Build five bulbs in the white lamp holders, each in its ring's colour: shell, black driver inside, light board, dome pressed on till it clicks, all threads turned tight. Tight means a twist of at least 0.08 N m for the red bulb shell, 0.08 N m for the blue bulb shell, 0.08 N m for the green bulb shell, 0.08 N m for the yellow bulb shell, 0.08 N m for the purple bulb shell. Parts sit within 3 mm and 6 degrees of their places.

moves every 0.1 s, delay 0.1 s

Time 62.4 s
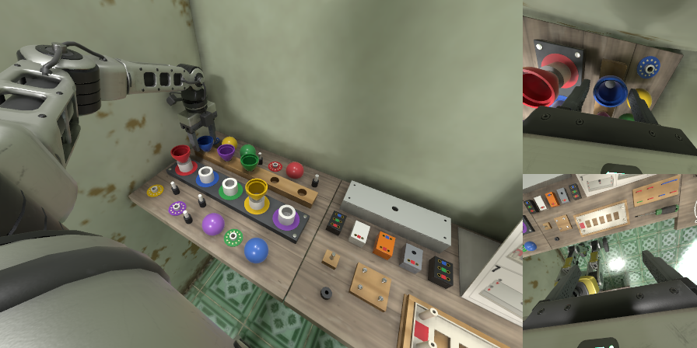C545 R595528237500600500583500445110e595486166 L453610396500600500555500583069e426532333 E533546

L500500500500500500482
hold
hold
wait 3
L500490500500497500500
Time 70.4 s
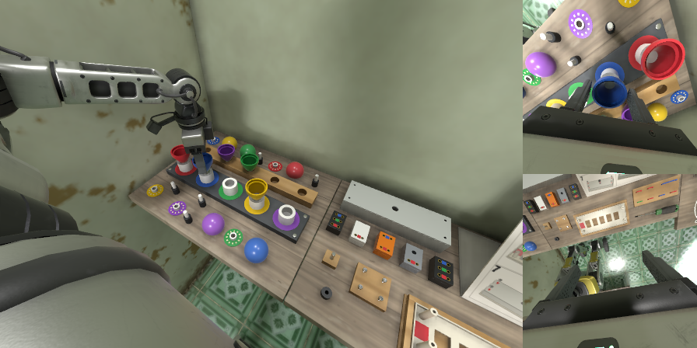C545 R595528237500600500583500445110e595486166 L459602363500600500470500595063e405526320 E533546

L500501500500441500500
L500500500500441501500
L500499500500441500500
L500500500500440500500
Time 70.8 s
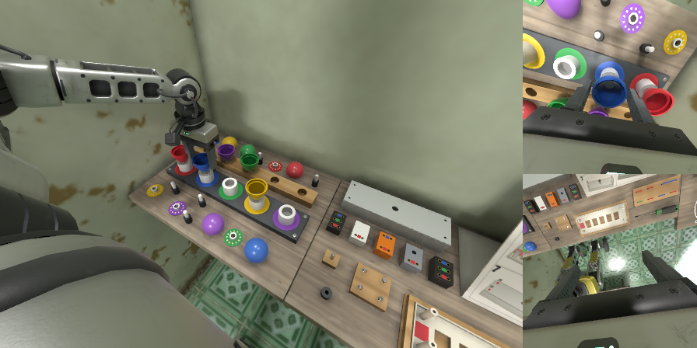C545 R595528237500600500583500445110e595486166 L459602363500600500407500537063e405526320 E533546

L499501499500440500500e500499499
L500500500500441500500
L501499500500441500500
L500500500500440500500
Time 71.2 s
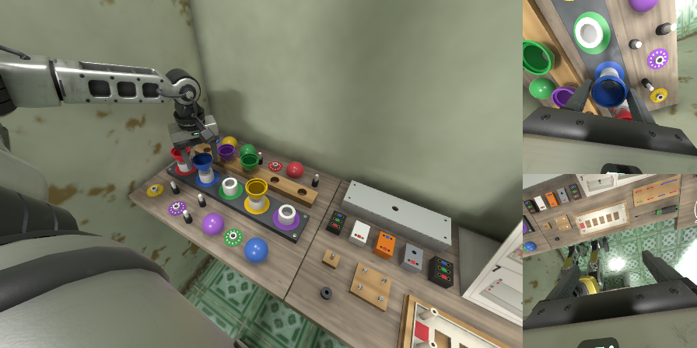C545 R595528237500600500583500445110e595486166 L459602363500600500413500451063e405526320 E533546

L499501500500449500488
L500500500500490500500e501498500
L500500500500534500500
L500500500500556500500
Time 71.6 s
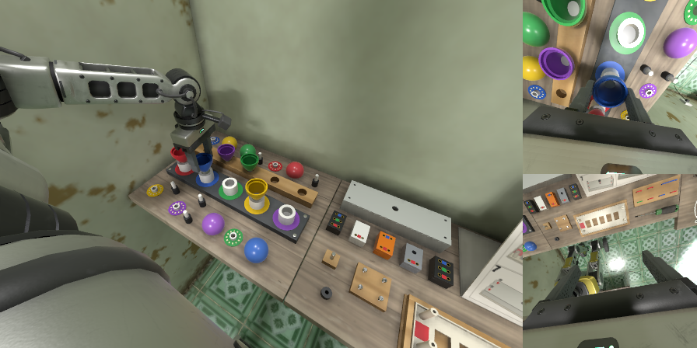C545 R595528237500600500583500445110e595486166 L459602363500600500455500411055e405527320 E533546

L500500500500560500500
L500500500500559500500
L500500499500559500500e502497500
L500500499500560500500
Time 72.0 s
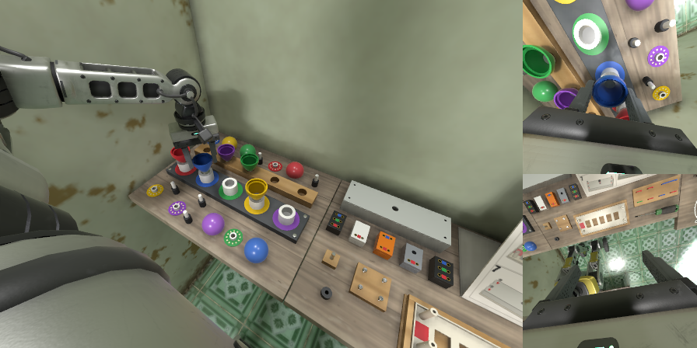C545 R595528237500600500583500445110e595486166 L459602363500600500403500476055e405527320 E533546

L500500499500560500500
L499500499500559500500
L499500500500559500500
L499500500500559500500
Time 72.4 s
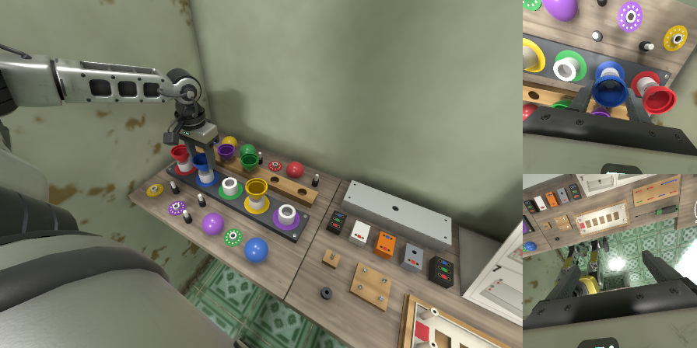C545 R595527237500600500583500445110e595486166 L459602363500600500420500561055e405526320 E533546

L499500500500559500500e501498500
L499500500500560500500
L499500500500560500500
L499500500500559500500
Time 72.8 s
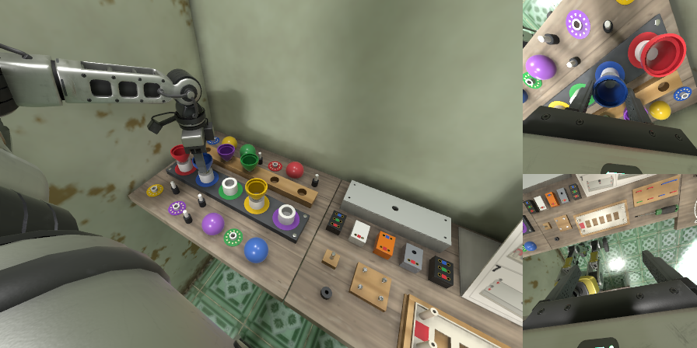C545 R595528237500600500583500445110e595486166 L459602363500600500498500600055e405526320 E533546

L499500500500559500500
L499500500500559500500e501498500
L499500501500559500500
L499500501500560500500
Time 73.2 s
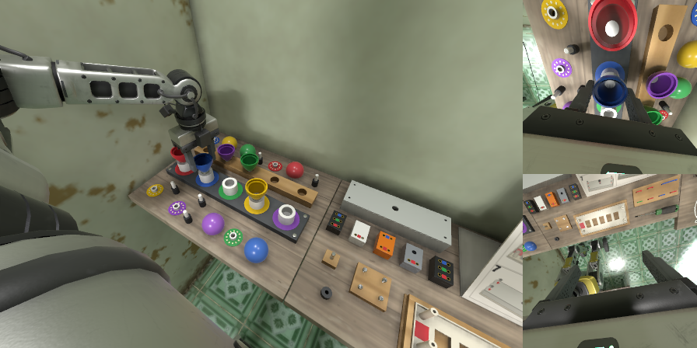C545 R595528237500600500583500445110e595486166 L459602363500600500576500565055e405526320 E533546

L499500501500560500500
L499500501500559500500
L499500501500555500500e500498499
L500500501500535500500
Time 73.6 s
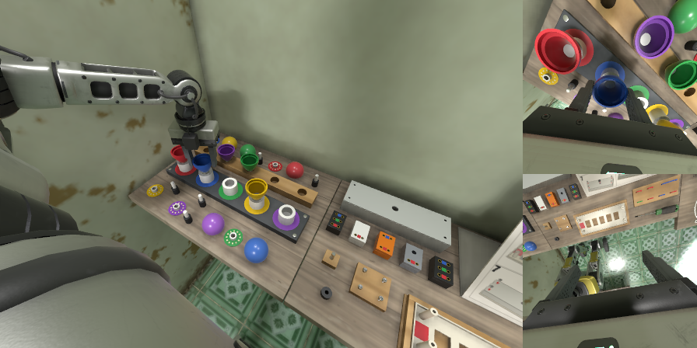C545 R595528237500600500583500445110e595486166 L459603363500600500598500481055e405527320 E533546

hold
hold
hold
L500500501500475500510
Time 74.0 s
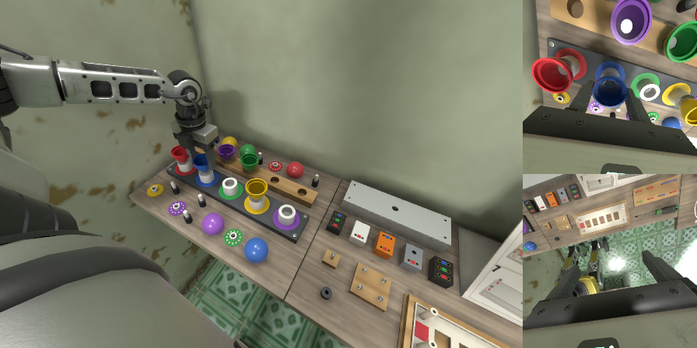C545 R595528237500600500583500445110e595486166 L459603363500600500588500452055e405526320 E533546

L500500501500450500508
L500500501500441500500
L500500500500441500500
L500500499500441500500e500498499
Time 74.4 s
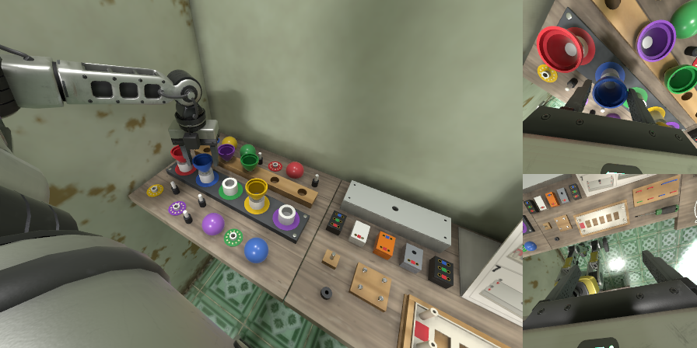C545 R595528237500600500583500445110e595486166 L459603363500600500600500508063e405527320 E533546

L500500499500440500500
L500499500500440500500
L500500500500441500500
L500500500500441500500
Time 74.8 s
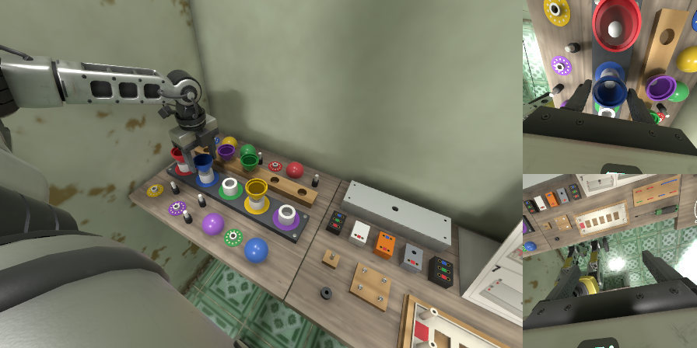C545 R595528237500600500583500445110e595486166 L459602363500600500556500583063e405527320 E533546

L500500500500441500500e502497500
L500500500500440501500
L500500500500440500500
L500501500500441500500
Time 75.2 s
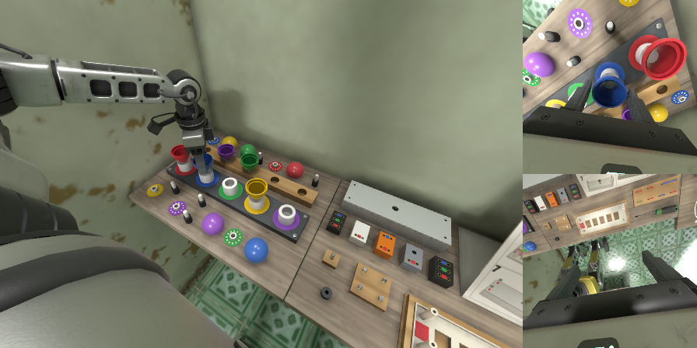C545 R595528237500600500583500445110e595486166 L459602363500600500470500595063e405526320 E533546

L500500500500441500500
L500500500500441501500
L500500500500441501500e501498500
L500500500500440500500
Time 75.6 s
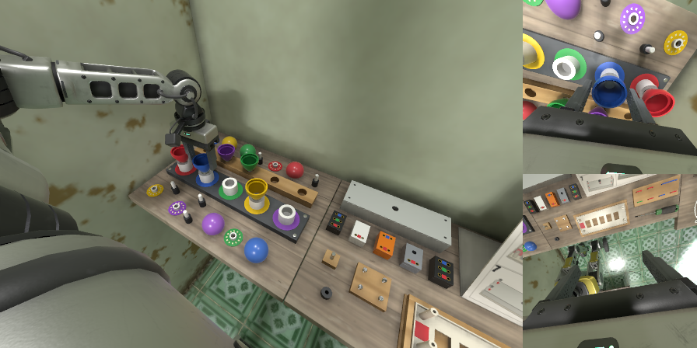C545 R595528237500600500583500445110e595486166 L459602363500600500407500537063e405527320 E533546

L500499500500440500500
L500500500500441500500
L500500500500441500500e501498500
L500500500500441500500
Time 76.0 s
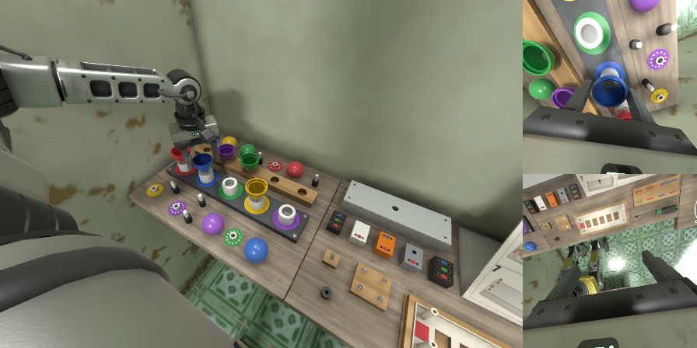C545 R595527237500600500583500445110e595486166 L459602363500600500413500451063e405527320 E533546

L500500500500449500488
L500501500500490500500
L500500500500534500500
L500500500500555500500
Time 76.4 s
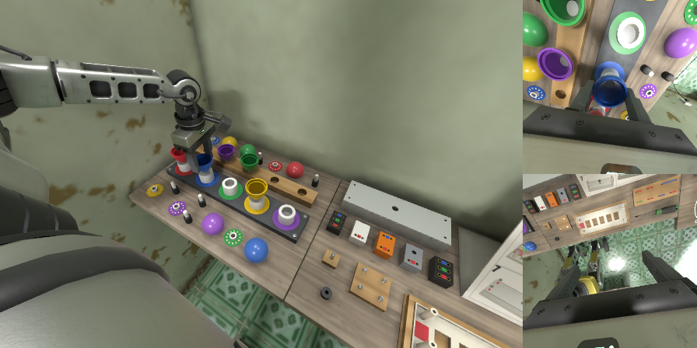C545 R595528237500600500583500445110e595486166 L459602363500600500455500411054e405527320 E533546

L500500500500559500500e501498500
L500500500500560500500
L500500500500560500500
L500500500500559500500
